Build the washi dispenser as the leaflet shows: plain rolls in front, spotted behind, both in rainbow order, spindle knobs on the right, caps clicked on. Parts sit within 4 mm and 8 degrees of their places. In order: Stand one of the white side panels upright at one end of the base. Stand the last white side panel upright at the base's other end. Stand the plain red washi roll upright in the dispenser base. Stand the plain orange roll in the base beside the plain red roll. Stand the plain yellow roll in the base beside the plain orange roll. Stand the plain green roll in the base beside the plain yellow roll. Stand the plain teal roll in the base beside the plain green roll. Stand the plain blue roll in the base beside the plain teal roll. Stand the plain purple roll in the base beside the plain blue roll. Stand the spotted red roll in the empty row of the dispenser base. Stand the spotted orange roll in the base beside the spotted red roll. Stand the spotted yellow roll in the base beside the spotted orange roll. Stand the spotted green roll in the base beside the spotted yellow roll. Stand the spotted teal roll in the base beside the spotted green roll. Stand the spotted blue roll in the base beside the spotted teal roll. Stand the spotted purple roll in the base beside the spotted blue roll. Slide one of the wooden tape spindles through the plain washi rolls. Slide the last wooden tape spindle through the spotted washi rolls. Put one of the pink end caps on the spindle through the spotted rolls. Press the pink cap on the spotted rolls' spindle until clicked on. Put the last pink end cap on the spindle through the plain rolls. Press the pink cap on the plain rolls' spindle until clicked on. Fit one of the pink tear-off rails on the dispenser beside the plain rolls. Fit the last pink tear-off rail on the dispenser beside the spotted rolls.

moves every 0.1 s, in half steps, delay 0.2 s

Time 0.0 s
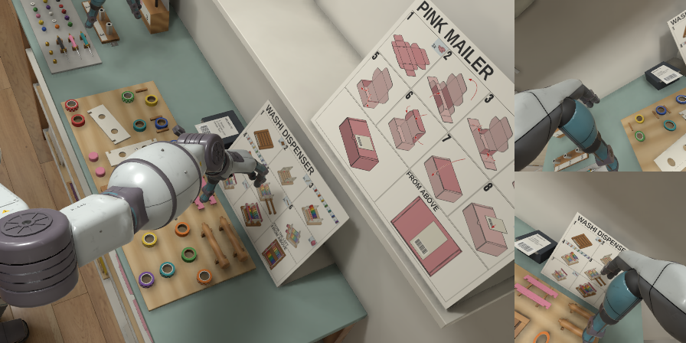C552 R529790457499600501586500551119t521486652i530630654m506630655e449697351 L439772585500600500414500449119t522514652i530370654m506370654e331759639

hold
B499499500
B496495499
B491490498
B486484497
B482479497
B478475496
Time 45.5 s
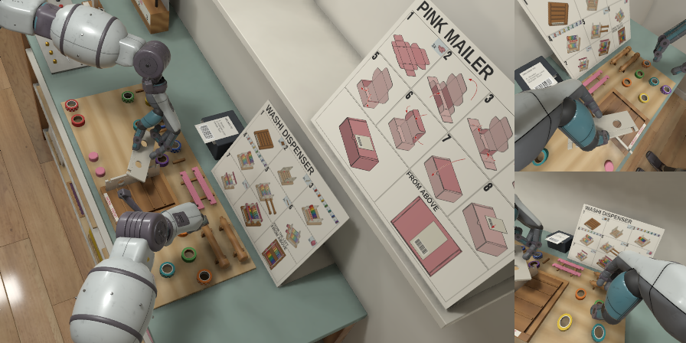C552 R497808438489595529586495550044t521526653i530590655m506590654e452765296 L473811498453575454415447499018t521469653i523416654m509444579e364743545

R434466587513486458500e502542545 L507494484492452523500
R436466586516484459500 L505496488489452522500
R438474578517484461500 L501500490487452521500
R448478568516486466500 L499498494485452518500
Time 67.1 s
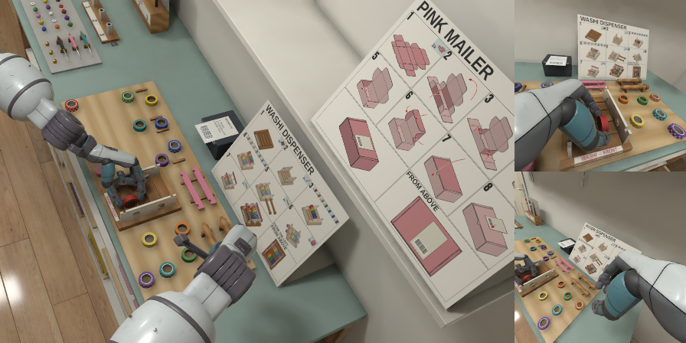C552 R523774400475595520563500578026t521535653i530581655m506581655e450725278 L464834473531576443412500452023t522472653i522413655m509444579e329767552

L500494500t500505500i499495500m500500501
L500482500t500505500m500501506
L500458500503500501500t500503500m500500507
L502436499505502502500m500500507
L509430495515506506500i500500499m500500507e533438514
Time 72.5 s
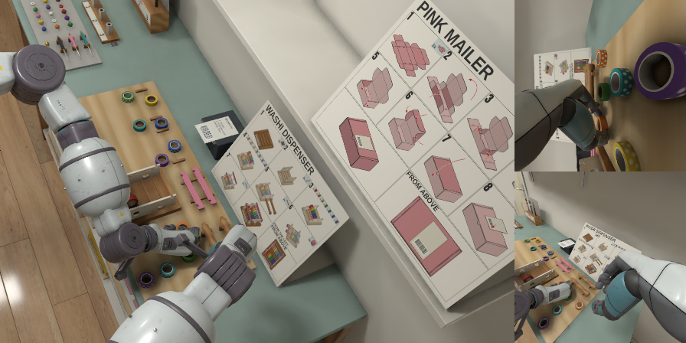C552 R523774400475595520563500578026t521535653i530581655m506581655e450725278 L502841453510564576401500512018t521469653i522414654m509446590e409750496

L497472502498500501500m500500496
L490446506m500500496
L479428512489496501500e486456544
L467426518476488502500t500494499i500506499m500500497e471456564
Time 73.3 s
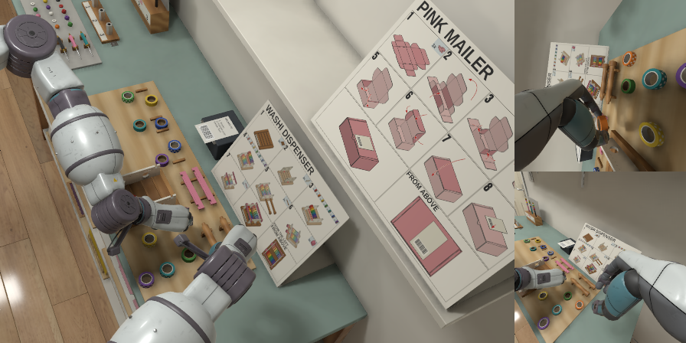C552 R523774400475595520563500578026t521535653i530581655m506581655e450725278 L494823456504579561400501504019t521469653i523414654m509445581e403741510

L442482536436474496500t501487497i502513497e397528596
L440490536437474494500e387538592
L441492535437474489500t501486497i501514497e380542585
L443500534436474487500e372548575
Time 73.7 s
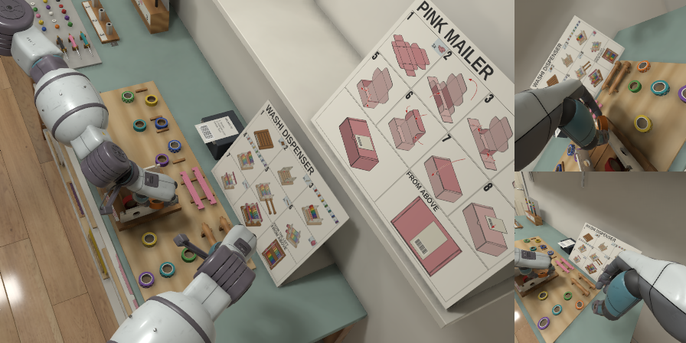C552 R523774400475595520563500578026t521535653i530581655m506581655e450725278 L482819462498597522401501486018t521468653i523414654m509444579e385744530

L448506531437474485500e368552564
L454508528439474481500e370556549
L460516522443474479500e378560536
L470522516447476479500
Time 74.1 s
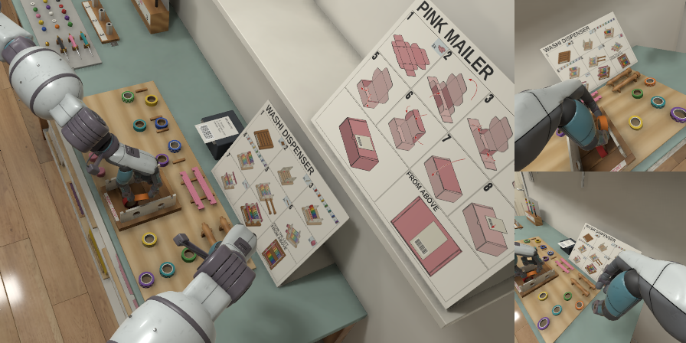C552 R522774400475595520563500578026t521535653i530581655m506581655e450725278 L472818466508597479405501468018t521468653i522414654m509444578e359753545

L481524511459482484500
L490522506474488489500
L497514502487494493500t501489498i501511498
L500508500494498497500t501493499i501507499
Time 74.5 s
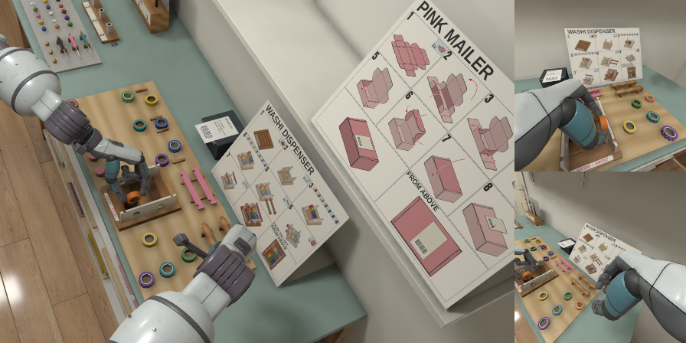C552 R522774400475595520563500578026t521535653i530581655m506581655e450725278 L467821468525584452411500454018t521468653i522414654m509444578e338764550

Lt501494499i501506499
Lm500500501
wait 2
L501520497505498502500
L500538496508496502500
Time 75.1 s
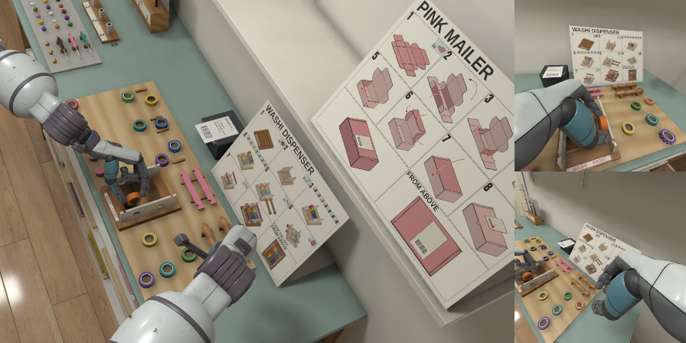C552 R522774400475595520563500578026t521535653i530581655m506581655e450725278 L467822468527581449412500452019t521469653i523414655m509444579e334767550

L500546496506496503500e512518489
L501538497505498502500
L499524503504500503500
L496514505
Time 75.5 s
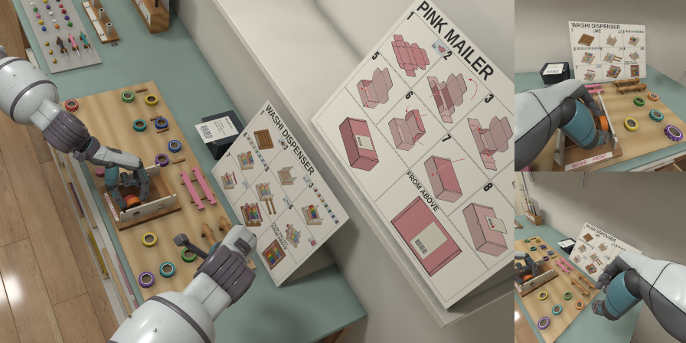C552 R522774400475595520563500578026t521535653i530581655m506581655e450725278 L467828468527584452413500451019t521469653i523414655m509444579e336770549

L495504512500500500500i501507499
L490502515i500506499
L490500519
L490500519i501506499
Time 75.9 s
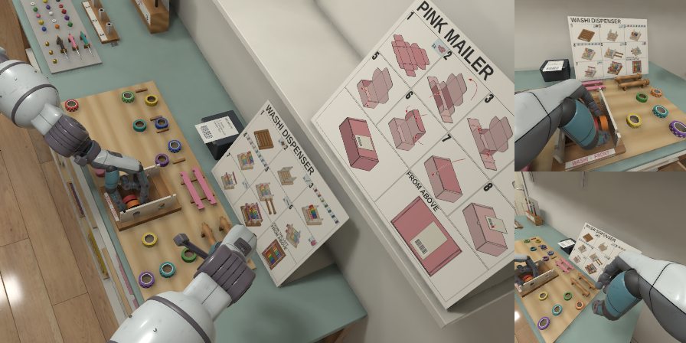C552 R523774400475595520563500578026t521535653i530581655m506581655e450725278 L467832469526585454413500451019t521469653i523414655m509444579e336771548

L492504514491500496500
L493508508484500493500
L497508506487500493500i501507499
Lt500494499
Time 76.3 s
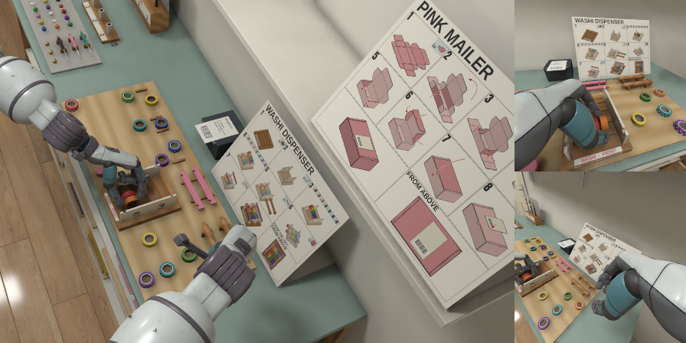C552 R523774400475595520563500578026t521535653i530581655m506581655e450725278 L465832472527583452413500451019t521469653i523414655m509444579e332771550

hold
hold
L499500498
hold
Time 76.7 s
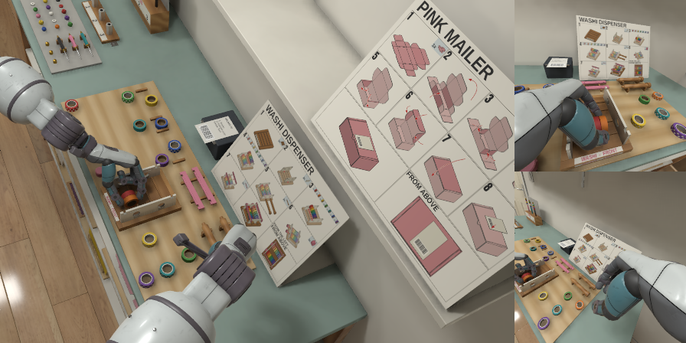C552 R522774400475595520563500578026t521535653i530581655m506581655e450725278 L464833473530580447413500451019t521469653i523414655m509444579e329772550

hold
hold
Lt500497499i500503499
L502502499t500499500i500501500
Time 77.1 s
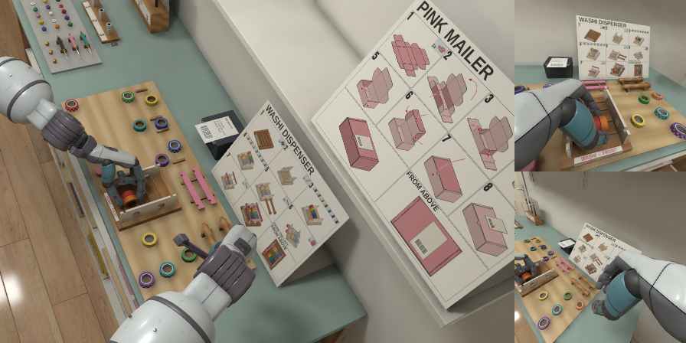C552 R522774400475595520563500578026t521535653i530581655m506581655e450725278 L464833473530580447413500451019t521469653i523414655m509444579e328772550

Lt500501500i500499500
L500502500
Lt500501500i500499500
L500500500t500501500i500499500
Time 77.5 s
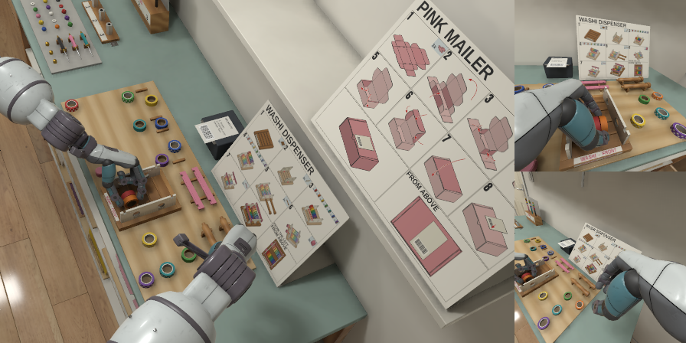C552 R522774400475595520563500578026t521535653i530581655m506581655e450725278 L464833473530580447413500451021t521470653i522413655m509444579e329772550

L500492500t500506500i499495500m500500501
L500480500t500506500i499495500m500501506
L501458502503500501500t500504500i499497500m500500507e506472510
L500440504506502503500m500500507e510458515
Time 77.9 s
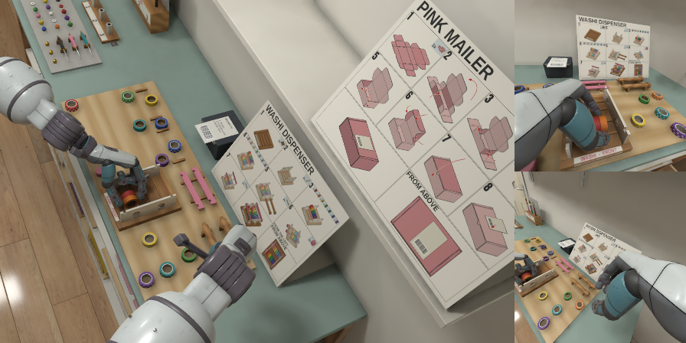C552 R523774400475595520563500578026t521535653i530581655m506581655e450725278 L464832473530580447413500451024t521472653i522411655m509444580e329772550

L503438517516504509500m500500507e523444517
L504454532529506516500m500501506e536438515
L509476561541508521500i500501500m500500503e541432512
L509494586548510524500m500500502e542434509
